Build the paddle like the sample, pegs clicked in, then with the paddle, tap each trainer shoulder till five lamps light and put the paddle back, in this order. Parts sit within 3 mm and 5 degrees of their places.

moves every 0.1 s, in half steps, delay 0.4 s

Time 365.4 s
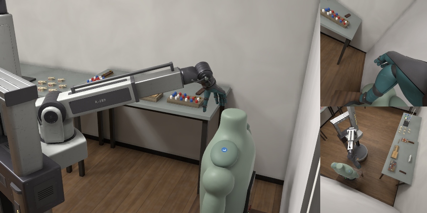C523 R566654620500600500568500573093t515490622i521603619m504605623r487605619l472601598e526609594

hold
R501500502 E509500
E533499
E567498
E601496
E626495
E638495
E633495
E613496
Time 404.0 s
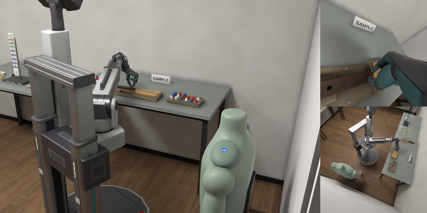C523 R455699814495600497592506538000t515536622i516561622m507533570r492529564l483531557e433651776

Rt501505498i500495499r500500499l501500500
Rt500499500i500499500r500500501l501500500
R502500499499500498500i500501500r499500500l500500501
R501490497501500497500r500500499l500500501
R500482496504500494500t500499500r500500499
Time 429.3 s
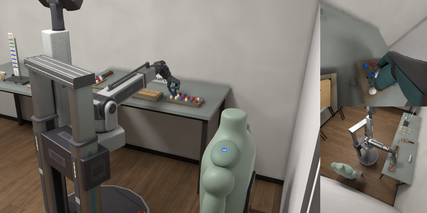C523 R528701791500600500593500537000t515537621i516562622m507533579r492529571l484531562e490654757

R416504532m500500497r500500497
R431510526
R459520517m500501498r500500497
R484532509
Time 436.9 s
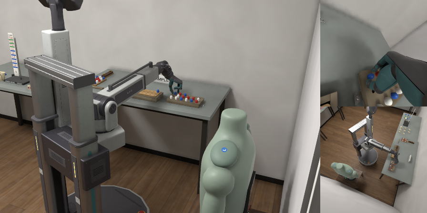C523 R532706801500600500593500537011t515527622i515569623m506536587r491532578l482532570e495657766

hold
hold
R500500500
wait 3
R501500497t500504500i501495500
R501498497500498500500t500505500i501493499
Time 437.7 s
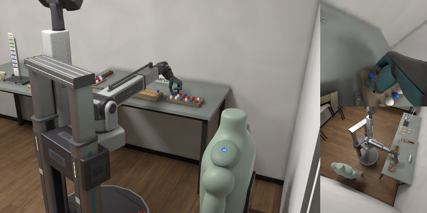C523 R532706801500600500593500537011t515527622i515569623m506536587r491532578l482532570e495658766

Rt500505500
Rt500505500
Rt500505500i500499500
Rt500505500i500496500
Rt500504498i499500500m500500499l500500499
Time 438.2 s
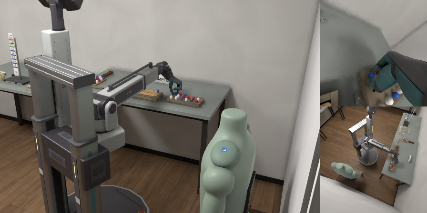C523 R532706800500600500593500538004t515530622i516563622m506536587r491532578l482532570e495658766

Rt501509496i501493499m501499496r500499496l501500497
Rt502515494i502488497m501498496l502499496
R502498499t501513495m500498496r500499496l502499496
R502486499t501516494i502483495m500498496r500499496l502499496
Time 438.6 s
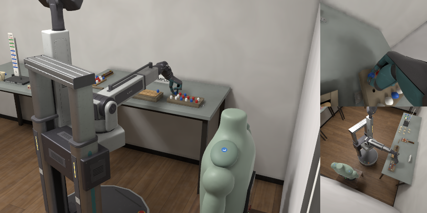C523 R532706800500600500592500538000t515534623i516562622m506536587r491532578l482532570e495658765

R502470499m500498496r500499496l501499496
R496448500m500499496r500499496l501499496
R484436498m500499496r500499496l501500496
R451452492m500499496r500499496
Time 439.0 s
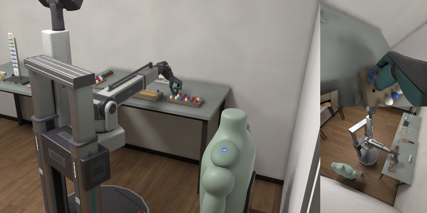C523 R532706800500600500592500538000t515536621i516562622m506534582r492531574l483531566e495658765

R417478487m500499496r500499496l500500498
R396494484m500499496r500499496l500500498
R394498485
R401502485501500502500m500500497r500500496l500501499
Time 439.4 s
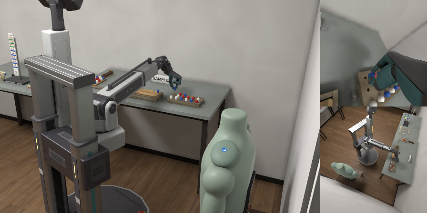C523 R529695800500600500592500538000t515536621i516562622m507532577r492529570l484530560e493650765

R414506486
R444520491
R475532497m500501498r500501498
R494532500
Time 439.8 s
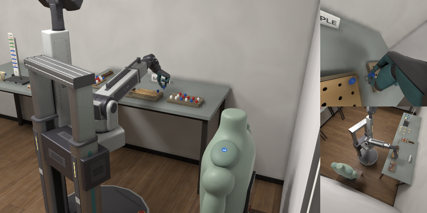C523 R508693797501600500592499538000t515536621i516562622m507531573r492528566l483530557e476648761

R500522500
R502510499
hold
hold
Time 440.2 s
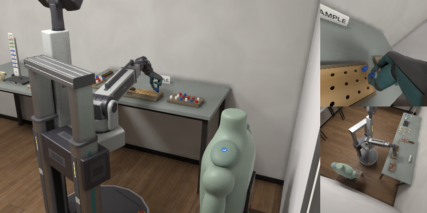C523 R498698795500600500593500538000t515536621i516562622m507532570r492529564l483531557e465651758

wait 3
R503502503
R503504503
R503506503500502500500
hold
R502504499
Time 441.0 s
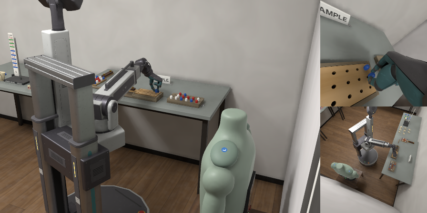C523 R498700795500600500592500538000t515536621i516562622m507533570r492529564l483531557e465653758

R502506499
R502508499
R502506499
hold
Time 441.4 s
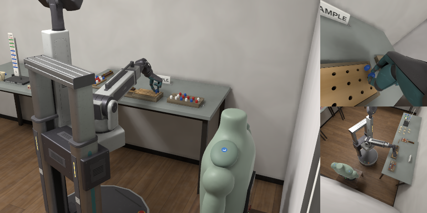C523 R498701796500600500593500537000t515536621i516562622m507533570r492529564l483531557e465654759

R503504501
hold
hold
R499506498t502518493i503481494
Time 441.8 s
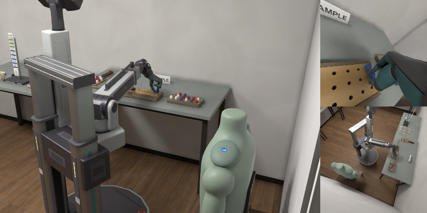C523 R498702796500600500593500537000t515536621i516562622m507533570r492529564l483531557e465655759

R499510498t503524490i504475491
R499512498t504525489i505474490
R500514500i504473490
R502514499t504523490
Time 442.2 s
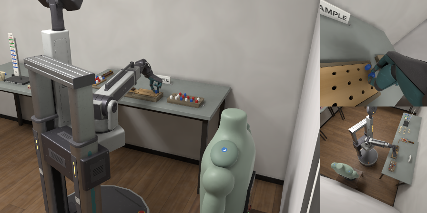C523 R498702796500600500593500537000t515536621i516562622m507533570r492529564l483531557e465655759

R502516499i505474491
R502520499
R502520499
Rt504526488i504475491
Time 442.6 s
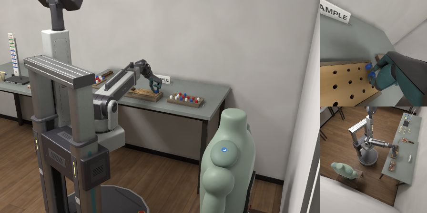C523 R497703796500600501593499537000t514537621i516562622m507533570r492529564l483531557e464656759

hold
R502514499t504525489i503477492
hold
Rt504517493i500482494
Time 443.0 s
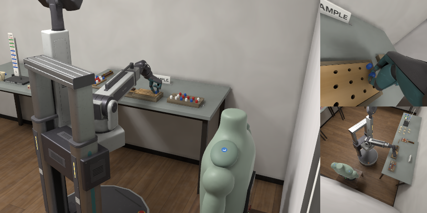C523 R497704796500600501593499537000t514537621i516561622m507533570r492529564l483531557e464657759

R505508496498500501500t503506498i502493498r500500499
R505506496t502500500i503500500r499500500
R506504498t501499500r499500500
R506496498i502500500r500500499
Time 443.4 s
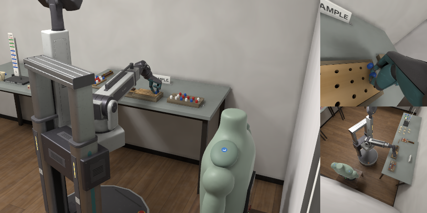C523 R497704796500600501593499538000t512538621i517561622m507533570r492529564l483531557e464657759

R506478498t501499500i501501500r500500499
R511458495t500498500i500503501
R538458482t500492500i498506501m500500505r500500503l500500504
R571470467t501492500i497505500m500501510r500501506l500500505
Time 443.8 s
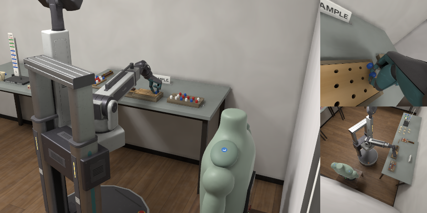C523 R497704796500600500593500538000t514537621i520562622m507533570r492529565l483531557e464657759

R592486456i496503500m500502511l500501509
R599496452m500503510l500501506
R601500452i497500500m500503507r499501503l500500503
R599500453t500499501r499501503l500500502
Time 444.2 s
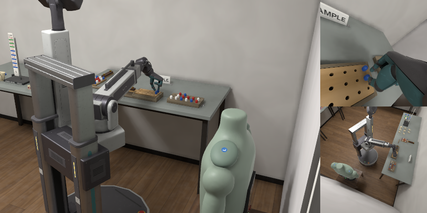C523 R500698794500600500593500538001t514533621i520566623m507533571r492529566l483531558e467652758

R598502453m500501502r499501503l500501502
R592504456r500501503l500501502
R572518466m500500501l500501502
R547532478r500500502l500501502
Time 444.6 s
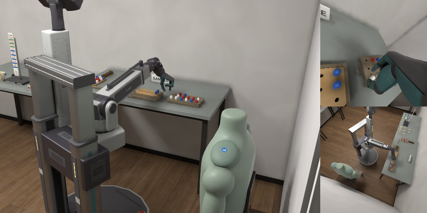C523 R520696785499600500593501538010t515527621i516569623m507535584r492530572l482531565e483650750

R522540491r500500502l500500504
R507540497l500500502
R500530500
R500522500l500500501
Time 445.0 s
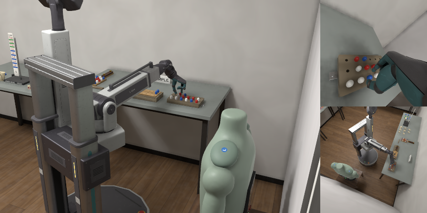C523 R538697776499600500593501538011t515526622i515568623m507536586r492531576l482532567e498651744

hold
hold
hold
Rt500504500i500495500
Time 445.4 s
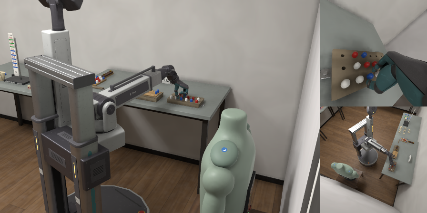C523 R540705775500600500593500538011t515526622i515568623m507536587r492531578l482532570e500658742

R502498499t500506499i501494499
Ri501494499
Rt500505500i500498500
Ri500498500
Rt500504500i500496499
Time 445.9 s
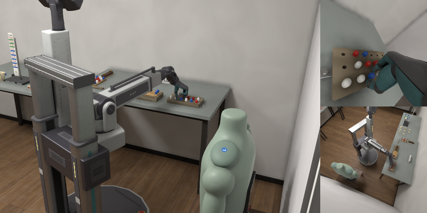C523 R540706775500600500593500538010t515527622i515567623m507536587r492532578l481532570e500659742

Rt500501499i500501500
R500502500t501507497i501495499m500499499r500499498l501500499
Rt502513495i502489497m500498496r500499496l502499496
R500498500t502515494i503484496
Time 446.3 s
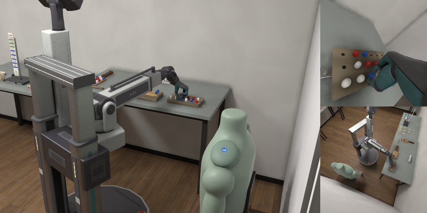C523 R540706775500600500593500538001t515533622i516563622m507536587r492532578l481532570e500658742

R503484501i502485496m500498496r500499496l502499496
R500468500m500498496r500499496l502500496
R494448502t501514495m500498496r500499496l501500496
R481438506m500499496r500499496l501499496
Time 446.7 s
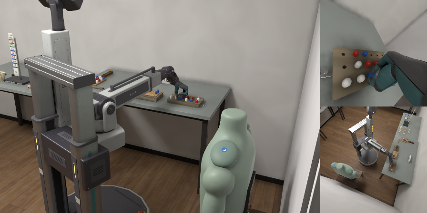C523 R540706775500600500593500538000t515535621i516562622m507535585r492531577l482532569e500658742

R448454515m500499496r500499496l500499496
R417478524m500499496r500499496
R398496531t502514495m500499496r500499496
R394500533m500500496r500500496l501501498
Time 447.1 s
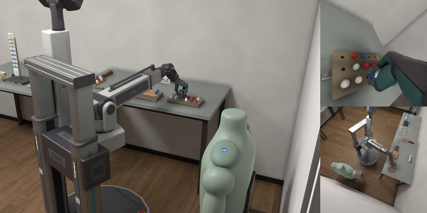C523 R540700775500600500593500537000t515536621i516561622m507533580r492530572l484531563e500653743

R394502533
R396500530
R402500530m500500497r500500497
R413506525
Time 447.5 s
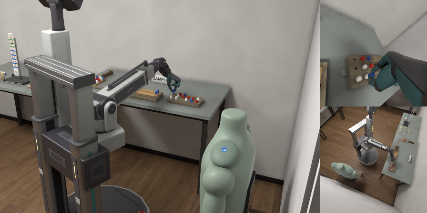C523 R525693780500600500593500537000t515536621i516561622m507532575r492528568l483530559e486648746

R442520517
R473534509
R495532504
R501522502
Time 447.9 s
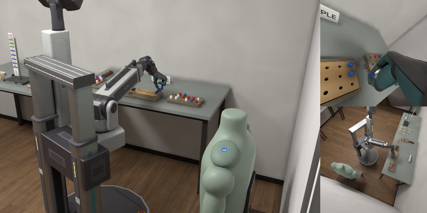C523 R503693786501600500593499537000t515536621i516561622m507532572r492529566l484531557e468649750

R502510499
R502504499
hold
hold
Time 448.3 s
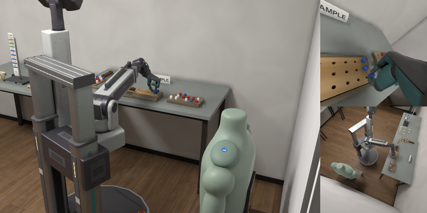C523 R494699788500600500593500537000t515536621i516561622m507532570r492529565l484531557e461653752

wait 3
R504500500
R507502501
R505504502
R503504501
R503504501
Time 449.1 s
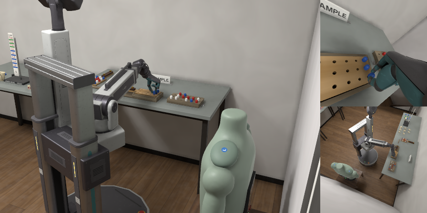C523 R494700788500600500593500538000t515536621i516561622m507532570r492529565l484531557e462654751

R503506501
R502508499
R502506499
hold
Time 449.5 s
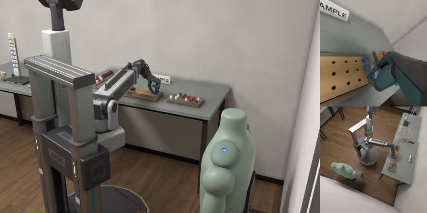C523 R495701789500600500593500538000t515536621i516561622m507532570r492529565l484531557e462654752

hold
R501506497t502520491i504478492l500500501
R498510496t503522490i505475491
R499512498t503525489i504474490
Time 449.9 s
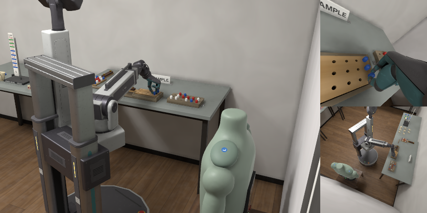C523 R495702789500600500593500538000t515536621i516561622m507532570r492529565l484531557e462655752

R502512499
R502514499
R502516499
R502518499
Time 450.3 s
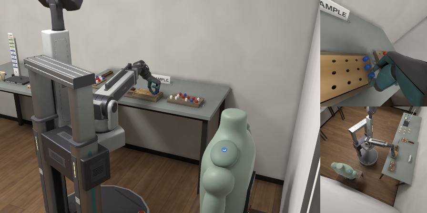C523 R495702789500600500593500537000t515536621i516561622m507532570r492529565l483531557e462656751

R502518499
hold
hold
R502510499t501512495i502486496r500500499l501500500
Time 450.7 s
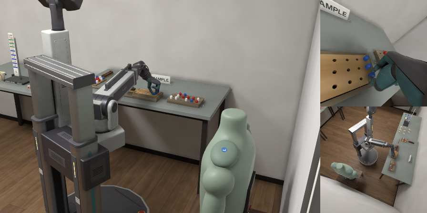C523 R495703789500600500593500537000t515536621i516561622m507532570r492529565l483531557e462657751

R501508497t500501500i500501500r500500499l501500500
R501504497t500499500r499500500l500500501
R502496499r499500500l500500501
R504478498t500499500i500499500r500500499
R510462498t500499500i499500500r501500500
R536460492t500495500i499504501m500500501
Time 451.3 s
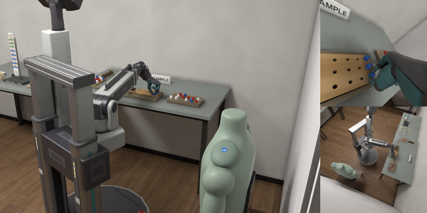C523 R495704789500600500593500537000t515536621i516563622m507532570r493529565l483531556e462657751

R566470486t500493500i499505500m500500506r500500504l500500502
R589484480i500504500m500502510r499502509l500501508
R597496479i500502500m500502507l500500506
R594502481t500498501m500501504r499502507l499501507
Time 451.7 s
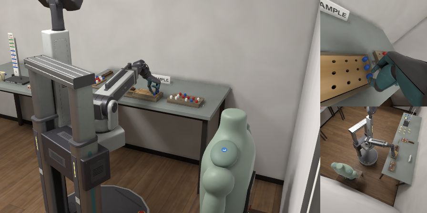C523 R496699788500600500593500538000t515534621i516564622m507532570r493529565l483531557e464652751

R584506483m500501503r499501505l499501507
R559522486m500501503
R534538493m500501503l500501504
R514540497m499502506
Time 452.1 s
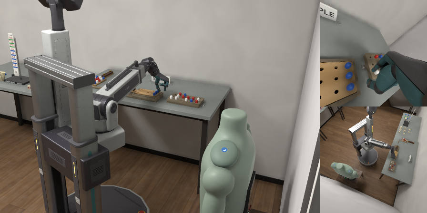C523 R511696785499600500593500538008t515528621i515568623m507533578r492530573l483531563e475650749

R504534500
R502526499
R502518499
hold
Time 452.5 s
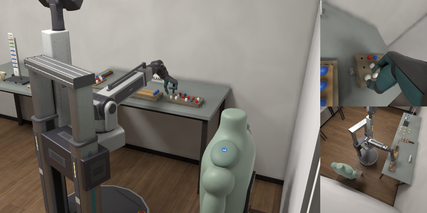C523 R523700782499600500593501538010t515526622i515568623m507534582r491531578l482532569e486653748

R500502500
hold
hold
hold
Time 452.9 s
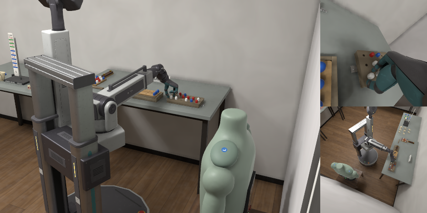C523 R524706782500600500593500538011t515526622i515568623m506536587r491531578l482532570e486658748

Rt500505500i500495500
R503500501t500506499i500494499
Rt501506499i501494499
Rt500505500
Ri500499500
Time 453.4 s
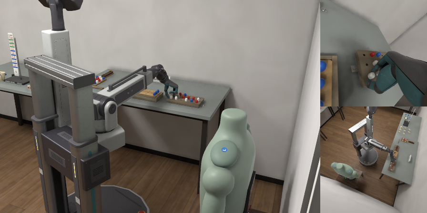C523 R524706782500600500593500538011t515527622i515568623m506536587r491531578l482532570e486658748

Rt500499500i499505501
Rt501504498i500499500m500500498r500500498l501500499
Rt501510497i501492499m501498496r500499496l501499496
Rt501512497i501490498m501498496l502499496
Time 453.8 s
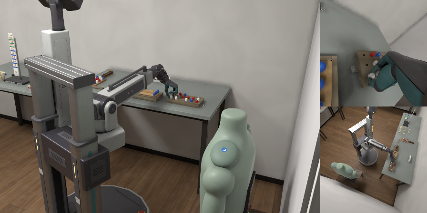C523 R524706782500600500593500538001t515533622i516562622m506536587r491531578l482532570e486658748

Rt501510497i501491498m500498496r500499496l502499496
Rt501512496i502490497m500498496r500499496l502500496
R502502499i502489497m500498496r500499496l501499496
Ri502488497m500499496r500499496l501499496
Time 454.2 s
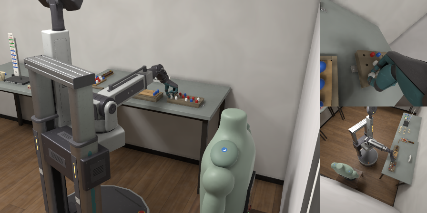C523 R524706782500600500593500538000t515536621i516562622m506535584r491531576l482531567e486658748

Rt501512496m500499496r500499496l500500497
Rm500499496r500499496l500500498
Rm500499496r500499496l500500498
R502492499m500499496r500500496l500501498
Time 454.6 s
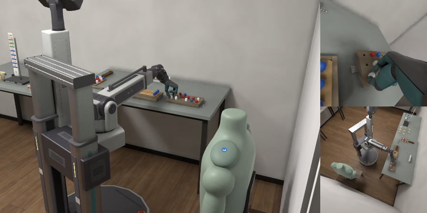C523 R524706782500600500593500538000t515537621i516562622m507533579r491529572l484530562e486659748

R502478499
R499456503m500500497r500500496l500501499
R491438510
R469440526
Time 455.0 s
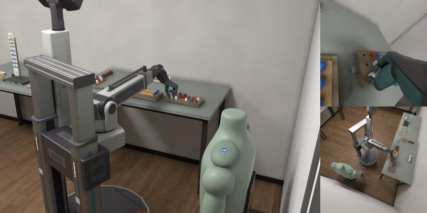C523 R524706782500600500593500538000t515537622i516562622m507532574r492528568l484530558e486659748

R442466548t502512495i501487497m500501498r500501497
R421490565t502514494i502486496
R412500571t502516494i502484496
R414500570
